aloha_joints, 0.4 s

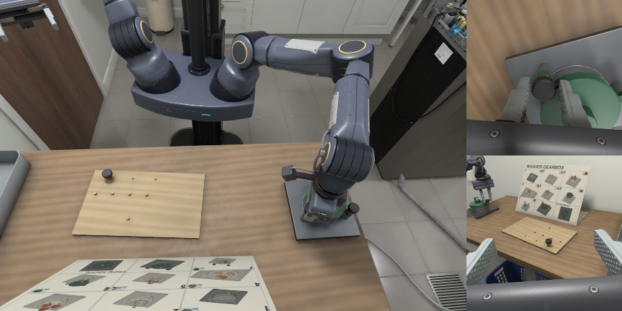R joints -10 -36 -69 113 37 86 66, 230 -391 1132, 74 66 -12, 67 -75 4, 110. L joints 44 54 68 64 112 -93 -89, 562 387 943, 0 0 -100, -98 18 0, 32. Torso joints 479. Base. Camera 842 196 1543, -57 -2 -82, -10 99 5
[0.773, 0.948, 1.185, 1.114, 1.946, -1.627, -1.549, 0.29, -0.173, -0.630, -1.201, 1.969, 0.647, 1.496, 1.151, 1.00, 0.479, 0.000, 0.000, 0.000]

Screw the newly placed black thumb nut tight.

[0.756, 0.913, 1.114, 1.119, 2.004, -1.587, -0.658, 0.29, -0.172, -0.630, -1.200, 1.969, 0.647, 1.496, 1.152, 1.00, 0.479, 0.000, 0.000, 0.000]
